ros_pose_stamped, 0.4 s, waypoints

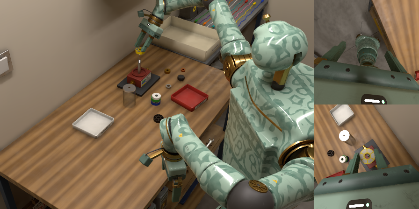R 337 -694 208, 53 25 -81, 41 -91 -1, 40. L 399 101 237, 0 0 -100, 0 -100 0, 110. Base. Camera 628 762 1118, -20 -74 -64, -97 22 4
right_pose: {position: {x: 0.3368, y: -0.6942, z: 0.2075}, orientation: {x: -0.931, y: -0.198, z: -0.300, w: 0.068}}
right_gripper: {position: 0.0403}
left_pose: {position: {x: 0.3991, y: 0.1011, z: 0.2367}, orientation: {x: -1.000, y: 0.000, z: 0.001, w: 0.000}}
left_gripper: {position: 0.1100}
base: {forward: 0.0000, left: 0.0000, turn_left: 0.000}

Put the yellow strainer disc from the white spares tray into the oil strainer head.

right_pose: {position: {x: 0.3401, y: -0.6940, z: 0.1469}, orientation: {x: -0.931, y: -0.198, z: -0.300, w: 0.068}}
right_gripper: {position: 0.0293}
